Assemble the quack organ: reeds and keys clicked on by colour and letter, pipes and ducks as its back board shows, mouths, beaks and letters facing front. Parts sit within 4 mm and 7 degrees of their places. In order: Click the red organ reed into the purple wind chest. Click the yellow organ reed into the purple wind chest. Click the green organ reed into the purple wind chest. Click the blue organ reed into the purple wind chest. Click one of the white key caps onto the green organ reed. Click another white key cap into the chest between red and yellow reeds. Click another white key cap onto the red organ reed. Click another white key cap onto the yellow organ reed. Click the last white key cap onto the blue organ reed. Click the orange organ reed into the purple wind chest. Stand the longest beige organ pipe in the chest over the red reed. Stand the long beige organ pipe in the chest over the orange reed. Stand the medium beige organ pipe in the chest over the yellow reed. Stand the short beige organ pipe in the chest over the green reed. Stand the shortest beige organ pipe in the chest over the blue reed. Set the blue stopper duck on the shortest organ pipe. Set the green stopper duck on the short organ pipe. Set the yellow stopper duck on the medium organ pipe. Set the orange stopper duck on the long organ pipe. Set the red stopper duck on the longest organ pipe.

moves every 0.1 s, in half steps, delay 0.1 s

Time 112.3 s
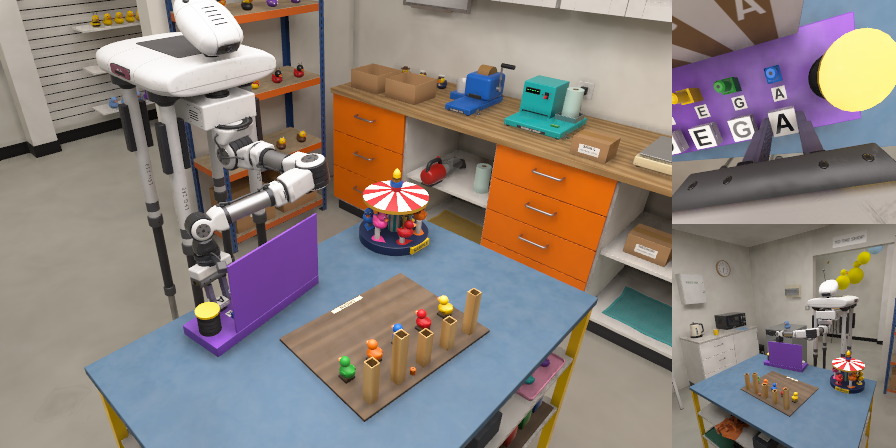C530 R419733538513599489437500422033e483661598

R500518500
R500522500
R500528500
hold
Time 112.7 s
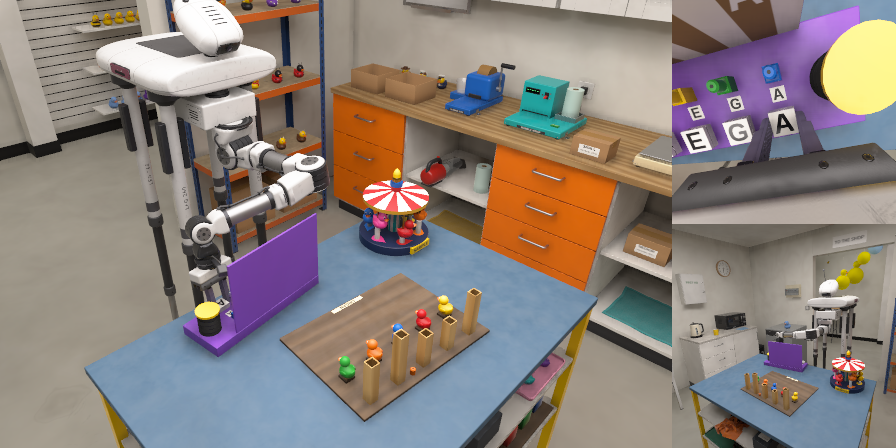C530 R419735538513599489437499422033e482663598

hold
R500514500
R500502500e503496503
R500498500e501492502
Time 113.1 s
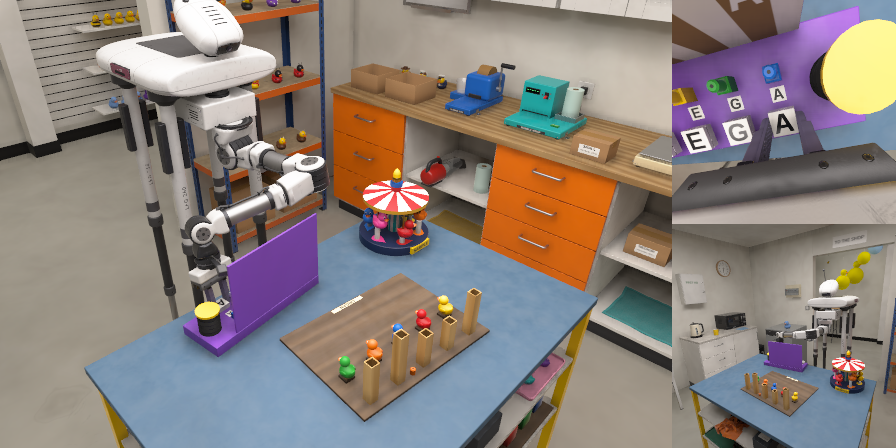C530 R419735538513599489437500422033e482663597

hold
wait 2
R500498500501500502510
hold
hold
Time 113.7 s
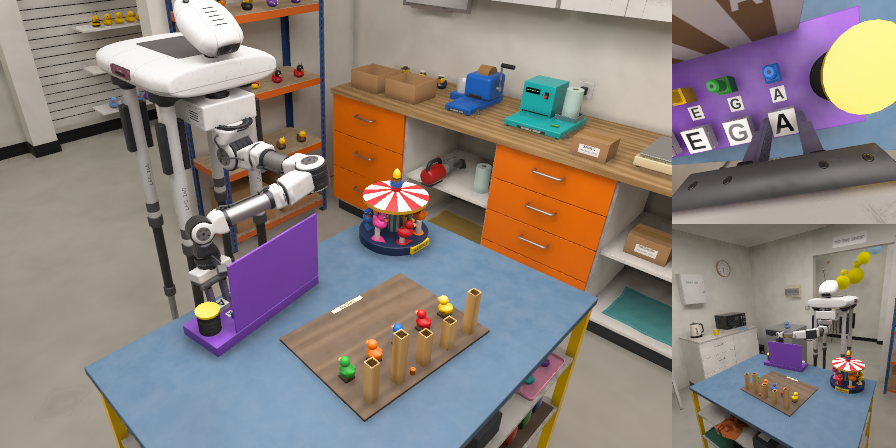C530 R419735538513599489437499422033e482662598

hold
hold
hold
R500500500
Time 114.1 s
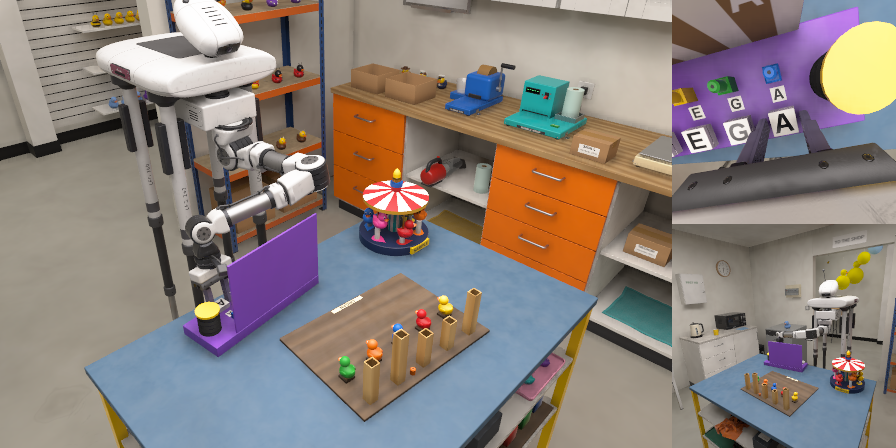C530 R419734538512599489437499422043e483662598

R500490500
R498476501
R495444504499500498500
R493412504499502498500e498450507
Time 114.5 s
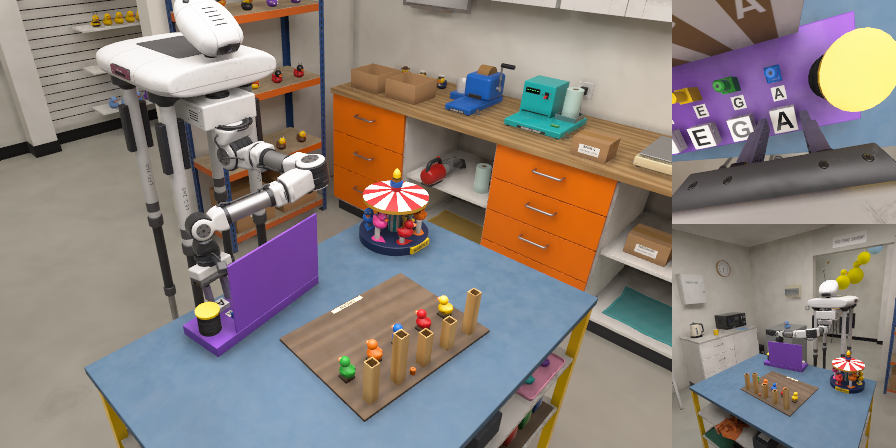C530 R419731538512599489437499422043e483661598

R496384501496504495500e495434510
R501372498494504493500e491428513
R515370487493506490500e490430515
R532372474490508488500e491434519
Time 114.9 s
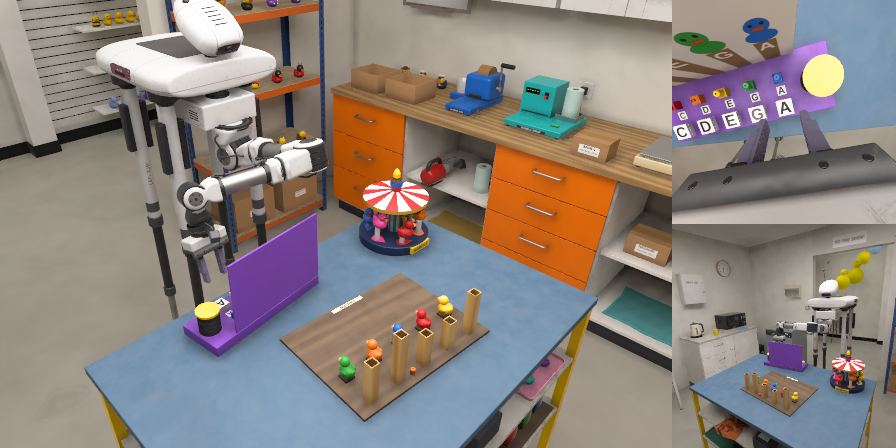C530 R419707538516598485435499424043e482649600

R550382458488508487500e494442523
R568396447487508485500e496454522
R583416434487510485500e500468521
R594434424485510486500e503480516
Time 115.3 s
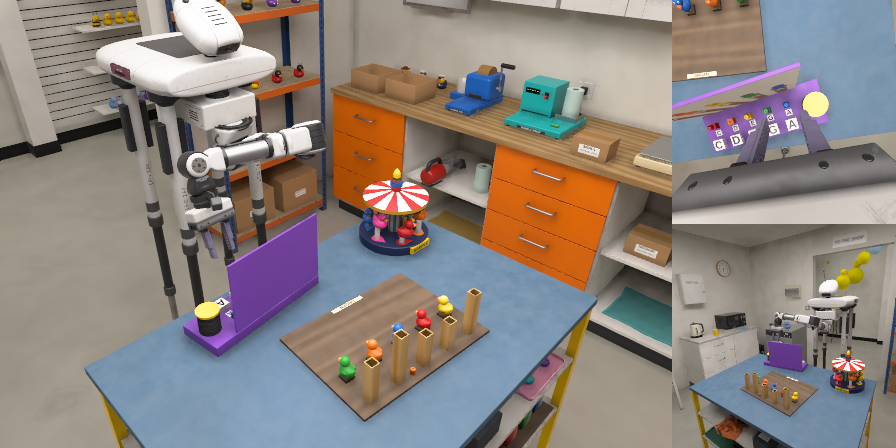C530 R430684529524594476430500428043e480637604

R603454418485510486500e511516503
R606470414485508484500e513534494
R607488412485508486500e508530493
R607498410483510486500e507522496
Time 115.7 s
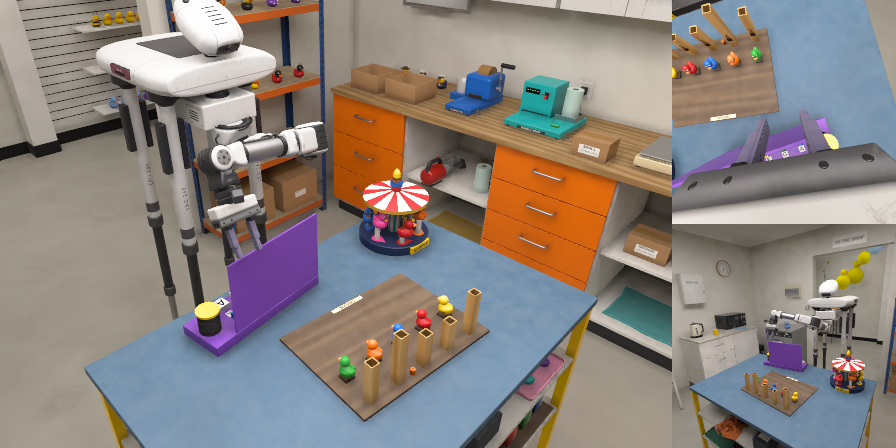C530 R451675512531588465426500433043e482639605

R607510410483510486500e503522491
R605522411485508486500e502532487
R601536412488506489500e496536478
R595546413489506493500e492542471
